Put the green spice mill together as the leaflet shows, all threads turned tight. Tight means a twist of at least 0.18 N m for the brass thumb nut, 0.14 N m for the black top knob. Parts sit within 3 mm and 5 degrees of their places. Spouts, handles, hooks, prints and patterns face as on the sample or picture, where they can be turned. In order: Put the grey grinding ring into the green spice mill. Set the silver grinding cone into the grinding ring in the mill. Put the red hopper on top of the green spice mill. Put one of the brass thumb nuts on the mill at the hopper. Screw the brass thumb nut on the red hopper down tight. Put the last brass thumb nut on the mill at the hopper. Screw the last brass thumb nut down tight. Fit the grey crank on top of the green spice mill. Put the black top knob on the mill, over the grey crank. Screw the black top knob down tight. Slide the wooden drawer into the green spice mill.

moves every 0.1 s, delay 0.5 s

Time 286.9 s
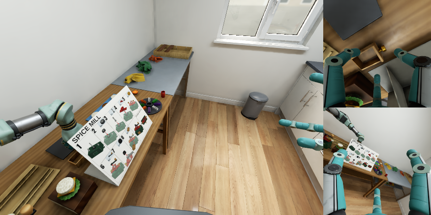C539 R577552306414507551550490586142t500418647i571541647m429541647e622612249 L397649354500600500537500593089t500552646i545474647m455474646e373572290

L498526500t500495500i496503500m504502500
L500522500t500495500i496503500m504503500
L500517499t500495500i496503500m504503500
Lt500495500i495502500m504502500
L500503498t500495500i495502500m504502500
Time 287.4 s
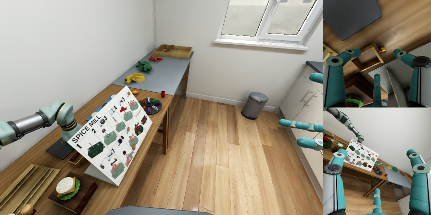C539 R577552306414507551550490586142t500418647i571541647m429541647e622612249 L396653354500600500536500593082t500548646i542475647m458476646e374575290

Lt500495500i495502500m504502500
Lt500495500i495503500m504502500
Lt500495500i500501500m501500500
Lt500499500i499501500m501500500
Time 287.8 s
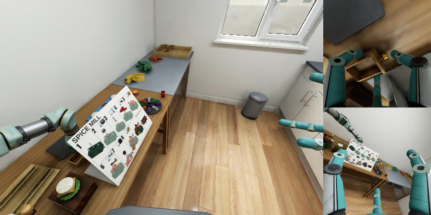C539 R577552306414507551550490586142t500418647i571541647m429541647e622612249 L396661354500600500536500593071t500543647i538478647m462478647e376578291

Lt500496499i493503498m507504499
Lt500493498i487506496m512507497
Lt500489497i484509495m515509496
Lt500490497
